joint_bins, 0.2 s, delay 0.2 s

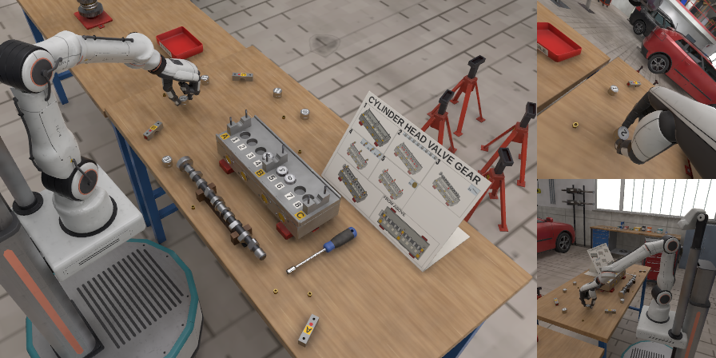R joints -24 -5 128 -46 33 50, 536 164 49, 0 0 -100, 100 -8 0, 13, tips 21 41 177, 22 89 178, 9 62 97, -14 57 87, -30 57 78. Torso joints 377. Base. Camera -123 -1041 1178, 43 49 -76, 75 -66 0

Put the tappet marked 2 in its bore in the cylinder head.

148 116 127 154 132 85 0 128 127 128 128 129 128 128 128 126 128 128 127 128 129 127 128 128 128 128
